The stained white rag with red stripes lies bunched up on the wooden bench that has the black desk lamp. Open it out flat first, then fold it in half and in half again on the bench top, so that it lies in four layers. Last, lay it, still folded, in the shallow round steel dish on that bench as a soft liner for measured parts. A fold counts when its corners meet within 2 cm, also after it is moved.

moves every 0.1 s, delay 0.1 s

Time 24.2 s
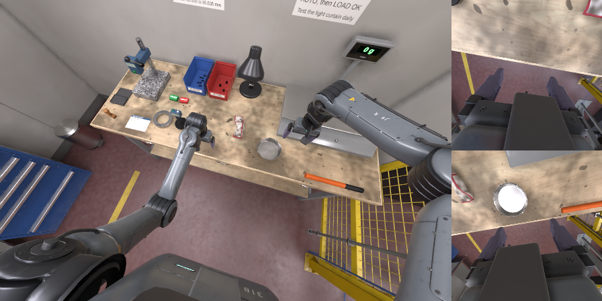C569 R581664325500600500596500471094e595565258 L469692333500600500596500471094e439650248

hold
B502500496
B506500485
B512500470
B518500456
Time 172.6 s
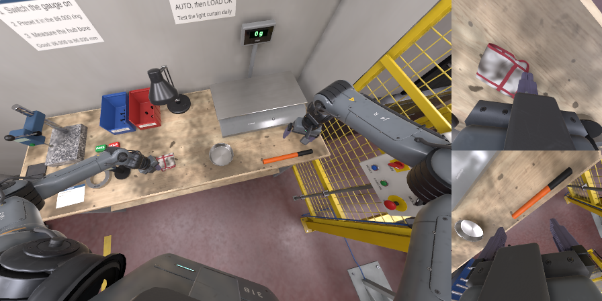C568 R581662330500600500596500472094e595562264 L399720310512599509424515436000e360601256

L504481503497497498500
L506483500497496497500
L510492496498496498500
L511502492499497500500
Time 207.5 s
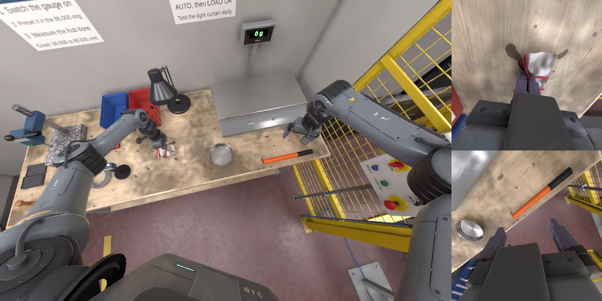C568 R581661330500600500596500472094e596562264 L405713340501600494518494402007e382607282

L508469477503500500500
L509473478502500500500
L508478483502500500500
L504488491
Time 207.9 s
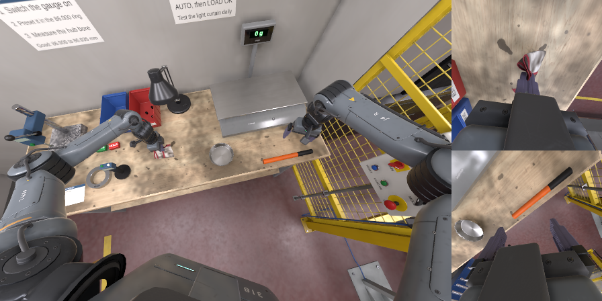C568 R581662330500600500596500472094e596562264 L408700331500600500518500402004e370601275

L501497497
hold
hold
hold
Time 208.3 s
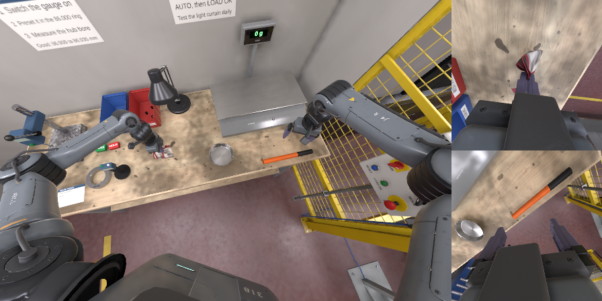C568 R581662330500600500596500472094e596562264 L408698329500600500518500402004e369600274

hold
L508499492500491500500
L516498484501482500500
L521498481501479501500
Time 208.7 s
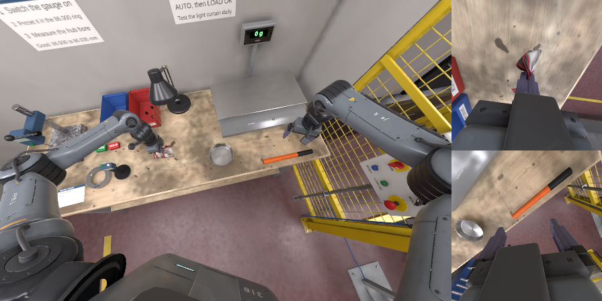C568 R581662330500600500596500472094e595562264 L410698327500600500528500404004e369601273

L522498482501477501500
L524498485502476500500
L525498488501477500500
L533498492500482500500e515509512
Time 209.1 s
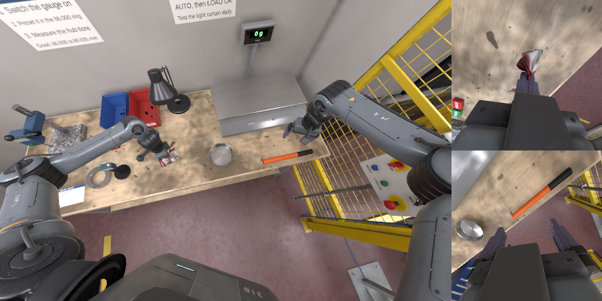C568 R581662330500600500596500472094e595562264 L420697320498600502559503419004e370604272

L542499496500487500500e521505522
L545500501499490500500e526502528
L545500506499491499500e531499530
L544500509499490499500e533496530
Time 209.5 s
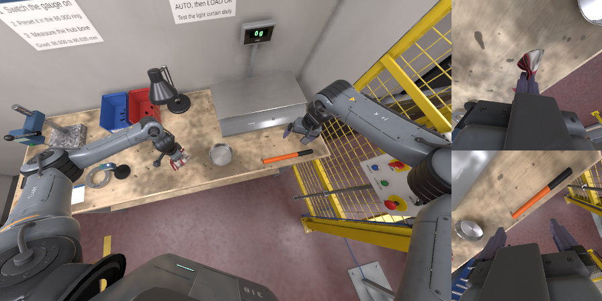C568 R581661330500600500596500472094e595562264 L439696319498600501574502432004e382605284

L543501509500490499500e535494529
L544501509500491500500e537493528
L544500509500491500500e539496524
L544500509500491499500e540498520
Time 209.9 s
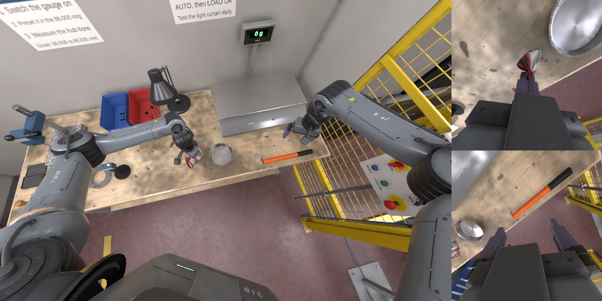C568 R581662330500600500596500472094e595562264 L458697323499600501583502444004e399603296

L544501508499491499500e540497517
L544501509499491499500e542500513
L544500509500491499500
L540501508500491500500
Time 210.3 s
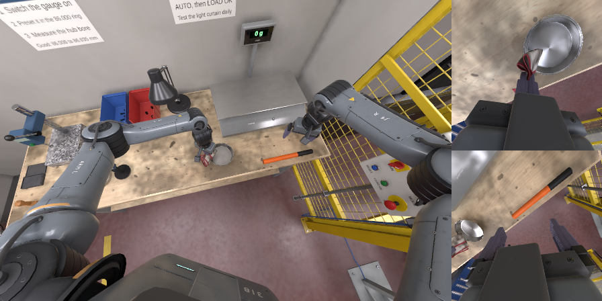C568 R581661330500600500596500472094e595562264 L478697327500600500590500456004e417603302

L536501507500492500500
L529500506500494499500
L521500504500496499500
L510500502500498500500
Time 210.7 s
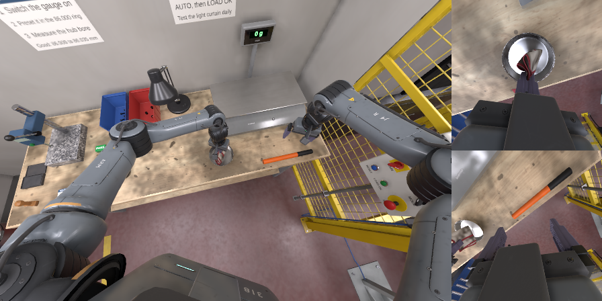C568 R581662330500600500596500472094e595562264 L493698330500600499594499466004e430604303

hold
hold
hold
L500500500
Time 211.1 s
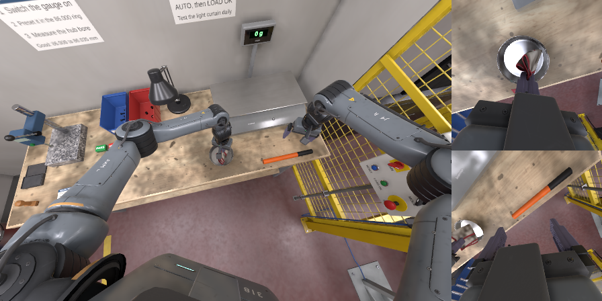C568 R581662330500600500596500472094e595562264 L494697330500600499594500467004e431604303

L501502500
L501509501
L501517501500500499500
L500520501499500496500
